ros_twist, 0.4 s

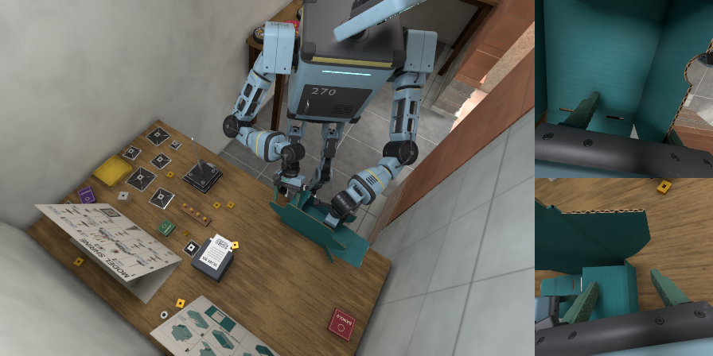R 467 -166 119, 56 -2 -83, -38 -90 -23, 82. L 499 34 16, -4 0 -100, -86 51 4, 74. Base. Camera 945 -275 1116, -50 2 -86, -5 100 6

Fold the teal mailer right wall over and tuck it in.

right_twist: {linear: {x: 0.019, y: 0.025, z: -0.074}, angular: {x: 0.15, y: -0.07, z: 0.10}}
right_gripper: {position: 0.052}
left_twist: {linear: {x: 0.000, y: 0.000, z: 0.000}, angular: {x: 0.00, y: 0.00, z: 0.00}}
left_gripper: {position: 0.075}
cmd_vel: {linear: {x: 0.000, y: 0.000}, angular: {z: 0.000}}
